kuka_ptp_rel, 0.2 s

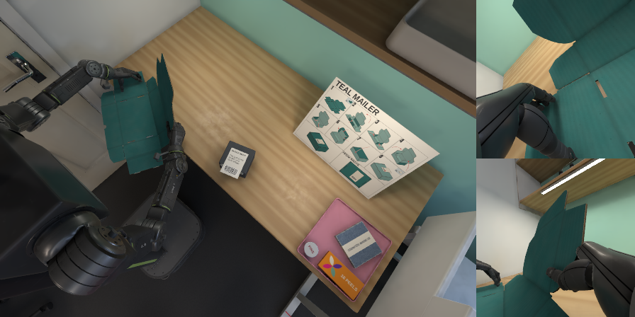R joints 1 -4 -30 69 -39 26 82, 448 131 856, 25 90 -35, 82 0 57, 0, tips 23 50 99, 16 63 105, 3 39 105, -10 47 102, -23 49 91. L joints 7 42 -2 70 64 -47 -35, 496 461 812, 3 1 -100, -97 23 -3, 81, tips 12 12 103, 18 -89 104, 2 -93 104, -11 -90 102, -24 -88 86. Torso joints 814. Base. Camera 270 -404 1736, 27 21 -94, 64 -77 1

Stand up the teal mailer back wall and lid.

L: GRIP(74.6)
L: SET_middle({middle_x 0.5, middle_y 2.6, middle_z 0.7})
